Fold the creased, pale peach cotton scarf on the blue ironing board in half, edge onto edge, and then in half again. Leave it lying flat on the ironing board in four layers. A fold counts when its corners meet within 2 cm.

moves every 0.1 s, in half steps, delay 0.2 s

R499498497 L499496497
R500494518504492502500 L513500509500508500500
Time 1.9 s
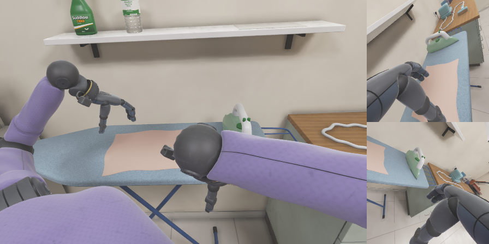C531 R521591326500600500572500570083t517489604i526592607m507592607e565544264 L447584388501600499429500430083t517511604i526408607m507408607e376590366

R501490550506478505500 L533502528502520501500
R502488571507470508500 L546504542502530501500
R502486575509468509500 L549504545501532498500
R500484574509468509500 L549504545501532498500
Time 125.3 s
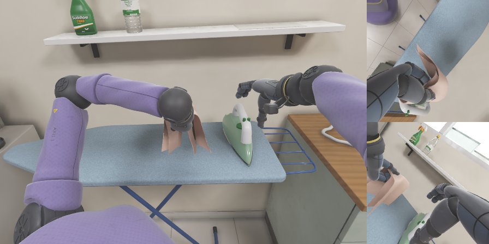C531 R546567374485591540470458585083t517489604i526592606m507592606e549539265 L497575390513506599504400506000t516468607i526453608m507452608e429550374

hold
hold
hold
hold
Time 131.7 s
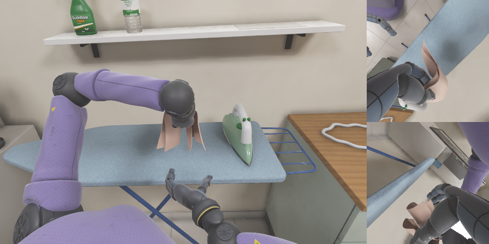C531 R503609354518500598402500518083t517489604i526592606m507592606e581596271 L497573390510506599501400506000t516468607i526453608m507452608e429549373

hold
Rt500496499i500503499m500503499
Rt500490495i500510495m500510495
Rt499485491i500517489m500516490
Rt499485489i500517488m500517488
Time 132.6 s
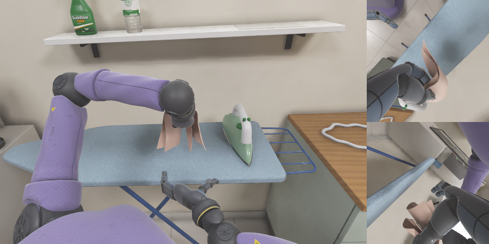C531 R503609354518500598402500518083t515470591i526612593m507612593e581596271 L497573390510506599501400506000t516468607i526453608m507452608e429549373

R497496501503502499500
R486488509511506497500
R476478517519512494500
R471472521524516492500
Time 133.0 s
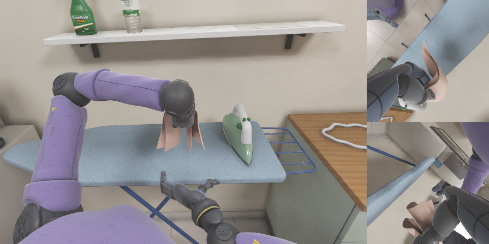C531 R501607356521495598402501521083t517469590i526613592m507613592e579597272 L497573390510506599501400506000t516468607i526453608m507452608e429549373

R471470521527518491500
R471470521529518492500
R471472521526516493500e455536535
R476476517521514495500e462538525
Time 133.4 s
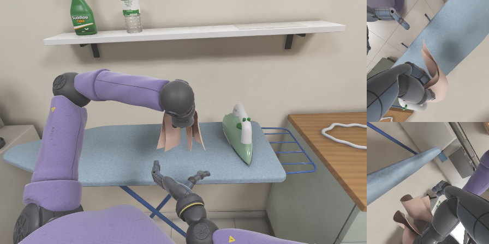C531 R496601361532475591406501534083t517469590i526613592m507613592e570602281 L497573390510506599501400506000t516468607i526453608m507452608e429549373

R484482510515510497500e471532517
R492488503508506497500e486516506
hold
hold
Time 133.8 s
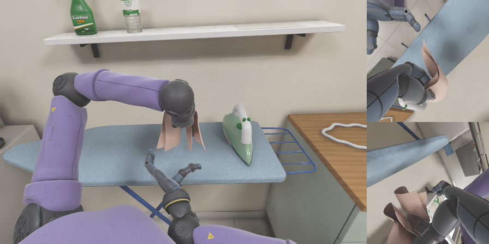C531 R493598364537466586408500540083t517469590i526613592m507613592e564607285 L497573390510506599501400506000t516468607i526453608m507452608e429549373

hold
hold
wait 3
R492494512498512495500e477508513
R484494528495524488500e452510527
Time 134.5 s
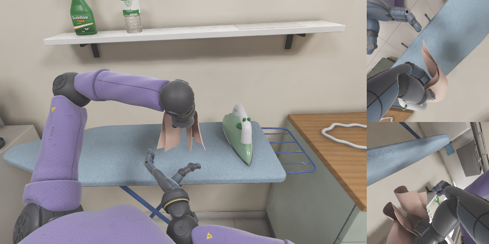C531 R493598364538466586409501541083t517469590i526613592m507613592e563607285 L497573390510506599501400506000t516468607i526453608m507452608e429549373

R482494536493526487500e446502531
R489496535496522491500e456492524
R502496535498512495500
R512496533499504497500
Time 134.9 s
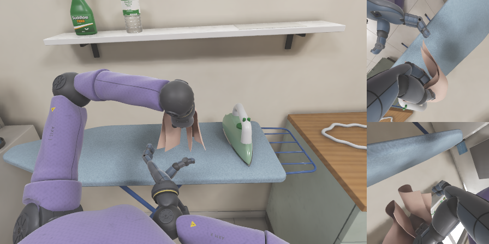C531 R490598372550466580417509556083t517469590i526613592m507613592e553608291 L497573390510506599501400506000t516468607i526453608m507452608e429549373

R527494523499502497500
R538494509497502496500
R546496501496502495500
R544496498496500495500
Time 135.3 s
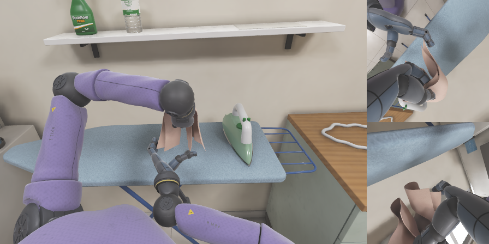C531 R496597376550466579419512557083t517469590i526613592m507613592e554606291 L497573390510506599501400506000t516468607i526453608m507452608e429549373

R539496502498500495500
R532494508498496495500
R519496521497488494500
R503496533497482494500
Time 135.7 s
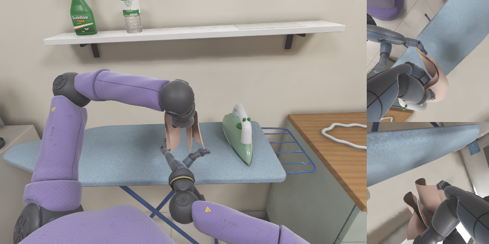C531 R504597378548466581419516556083t517469590i526613592m507613592e561604287 L497573390510506599501400506000t516468607i526453608m507452608e429549373

R495498531498482495500
R493496521498486495500
R497496510499492497500
hold
